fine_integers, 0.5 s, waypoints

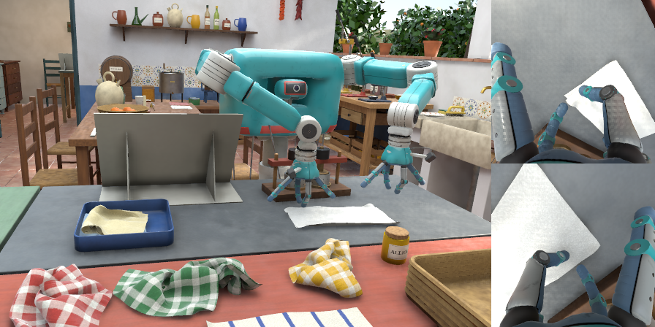R 461 -106 32, 0 0 -100, -100 8 0, 20, tips 0 -17 123, 96 0 109, 0 16 123, -97 0 108. L 530 152 80, 0 1 -100, 100 -8 0, 28, tips 0 21 123, 96 0 108, 0 -21 123, -96 0 108. Base. Camera 1489 -644 452, -91 32 -26, 32 95 4
46143,-10597,3234,21259,-23116,-56,1971,0,-1666,12303,9601,0,10862,0,1645,12334,-9651,0,10833,52955,15166,7956,-23071,-21261,-62,2787,0,2076,12278,9634,0,10840,0,-2050,12319,-9650,0,10827,0,0,0

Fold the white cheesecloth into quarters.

45124,-12363,3234,21220,-23101,-97,1976,0,-1712,12351,9540,0,10894,0,1661,12345,-9642,0,10847,55317,12785,6456,-23082,-21278,-88,2821,0,2133,12249,9596,0,10885,0,-2094,12263,-9556,0,10874,27,0,0
